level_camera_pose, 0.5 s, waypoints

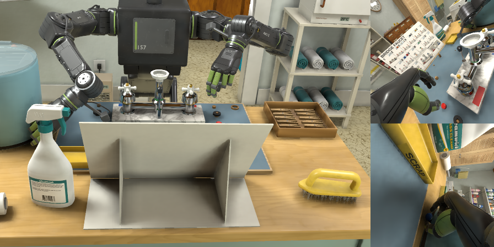R -387 725 1107, -63 75 20, -30 0 -95, 17, tips 15 24 124, 16 70 126, 6 43 74, -10 40 66, -21 39 60. L 135 608 1262, -10 99 -6, 42 10 90, 37, tips 15 -21 124, 24 -72 125, 6 -73 125, -10 -40 66, -22 -39 59. Base. Camera 744, 3 50 86, 100 -7 0
R403681527437575520470500405017t500500500i500500500m500500500r500500500l500500500 L534652565490599494542510590037t500500500i500500500m500500500r500500500l500500500 B500500500

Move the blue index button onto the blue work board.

R403681527437575520470500405018t500500501i500501500 L515644573500600500561500579037m500501500
